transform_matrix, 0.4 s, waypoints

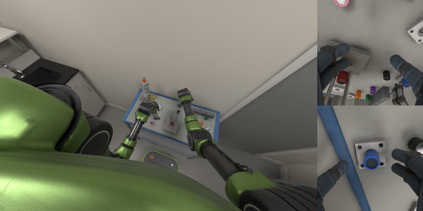R 644 -3 59, -2 0 -100, -99 14 2, 61, tips 0 -40 145, 12 39 146, -12 39 147. L 439 155 115, 8 -30 -95, 96 28 0, 58, tips 0 38 145, 12 -37 147, -12 -37 146. Base. Camera 95 24 910, 46 17 -87, 34 -94 0
right matrix: -0.139 -0.990 -0.018 0.644 -0.990 0.139 -0.005 -0.003 0.007 0.017 -1.000 0.059; gripper: 0.061; thumb: 0.000 -0.040 0.145; index: 0.012 0.039 0.146; middle: -0.012 0.039 0.147
left matrix: -0.267 0.960 0.085 0.439 0.912 0.280 -0.300 0.155 -0.312 -0.003 -0.950 0.115; gripper: 0.058; thumb: 0.000 0.038 0.145; index: 0.012 -0.037 0.147; middle: -0.012 -0.037 0.146
base: 0.000 0.000 0.000

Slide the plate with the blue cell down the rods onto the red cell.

right matrix: -0.139 -0.990 -0.003 0.643 -0.990 0.139 0.001 -0.006 -0.001 0.003 -1.000 0.073; gripper: 0.062
left matrix: -0.267 0.960 0.085 0.439 0.912 0.280 -0.299 0.155 -0.311 -0.002 -0.950 0.115; thumb: 0.000 0.037 0.145
